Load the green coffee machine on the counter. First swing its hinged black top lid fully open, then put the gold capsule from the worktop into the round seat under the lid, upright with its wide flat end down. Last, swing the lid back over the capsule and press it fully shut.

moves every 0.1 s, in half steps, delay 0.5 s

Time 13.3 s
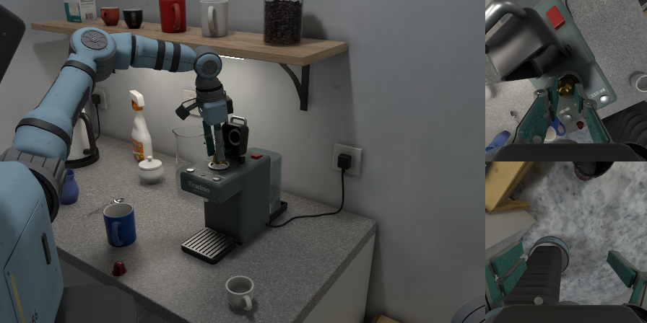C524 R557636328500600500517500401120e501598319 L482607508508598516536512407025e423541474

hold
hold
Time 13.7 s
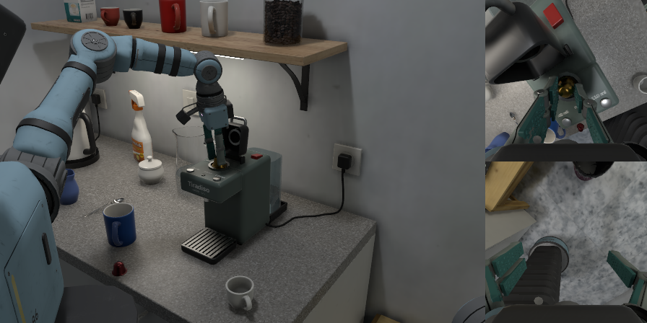C524 R558636329500600500517500401120e501598319 L482610508508598517536513408026e423542474

L498478501
L498456501501500498494
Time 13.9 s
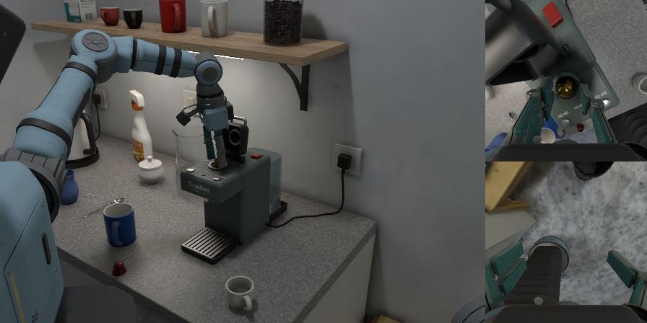C524 R558636329500600500517500401120e501598319 L482610508508598516536512408040e423542475

L500440500505498495500
L503432503507498494484
L508432514509498494500
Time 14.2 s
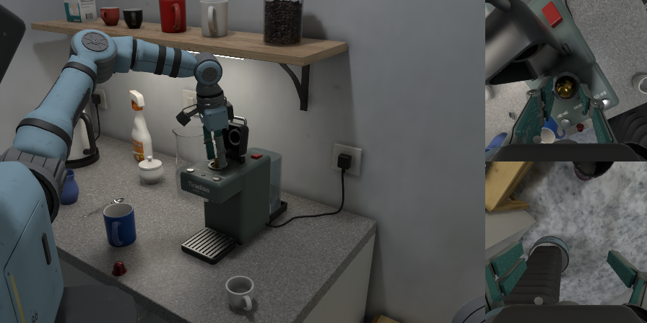C524 R558636328500600500517500401120e501598319 L482610508508598516536512408040e423542475

L518436528510496491488
L530444544510496489500
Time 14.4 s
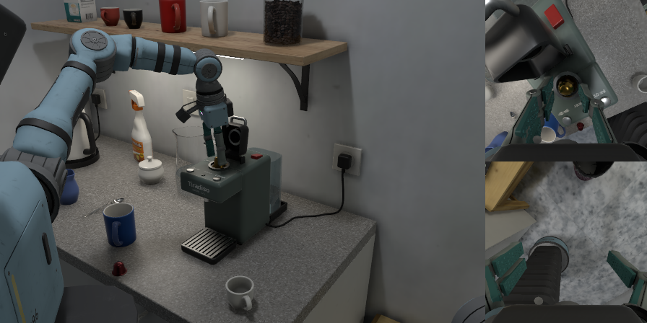C524 R558636329500600500517500401120e501598319 L482607508508598517536512408040e423542474

L538454558511496487500
L545466567515496486500
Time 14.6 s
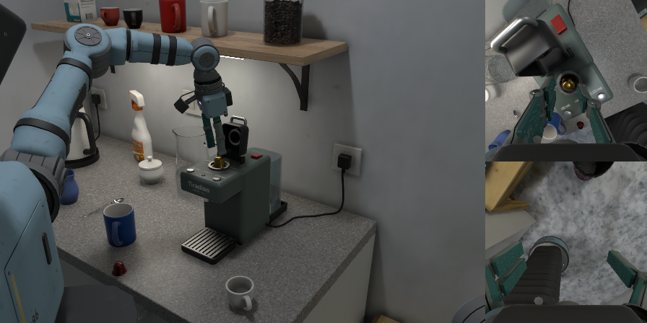C524 R558636329500600500517500401120e501598319 L482600508511598519537514408032e421539473

L545480567517496485500
L537496554517496485500
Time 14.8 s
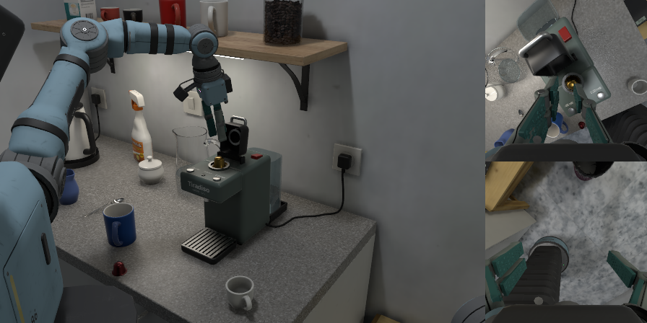C524 R557636328500600500517500401120e501598319 L483593510513597522539515409021e422536471

L527510540517498485500
L518524528511498489500
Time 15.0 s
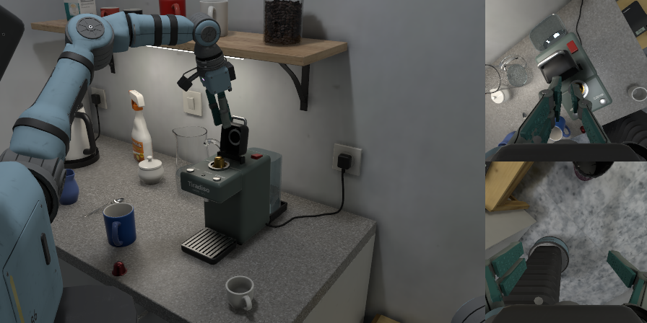C524 R557636328500600500517500401120e501598319 L487587515517595525540516410014e425534469

L514534521
L508524512
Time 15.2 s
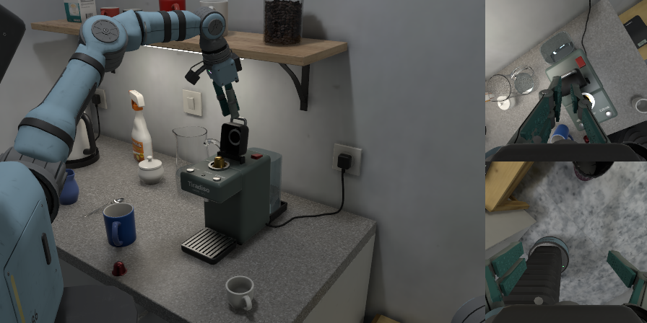C524 R558636329500600500517500401120e501598319 L493583524522592531543519412014e434536468

L503510505
hold
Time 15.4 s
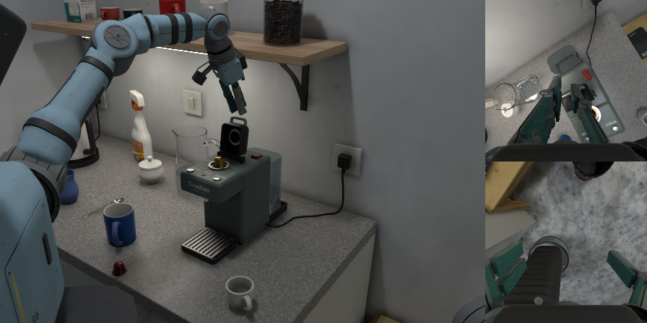C524 R558636329500600500517500401120e501598319 L495584528525590535545521413014e435537468

L499498498502500499500
L499498498
